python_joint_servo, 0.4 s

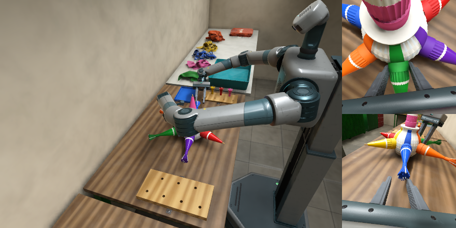R joints 55 54 -75 70 -39 75 -105, 577 -288 66, -14 87 -47, 99 16 0, 44. L joints 81 22 -98 78 -81 76 -87, 630 75 67, -21 -15 -97, -63 78 1, 56. Torso joints 753. Base. Camera 285 1012 930, 30 -75 -59, -94 -34 -5
right.servo_j([0.956, 0.947, -1.317, 1.230, -0.689, 1.304, -1.840])
right.gripper.move(0.044)
left.servo_j([1.415, 0.388, -1.718, 1.360, -1.410, 1.329, -1.525])
left.gripper.move(0.056)
torso.move(0.753)
base.move(0.000, 0.000, 0.000)

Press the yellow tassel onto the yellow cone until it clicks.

right.servo_j([0.992, 0.980, -1.334, 1.266, -0.744, 1.294, -1.801])
left.servo_j([1.413, 0.388, -1.715, 1.364, -1.411, 1.318, -1.511])
left.gripper.move(0.049)
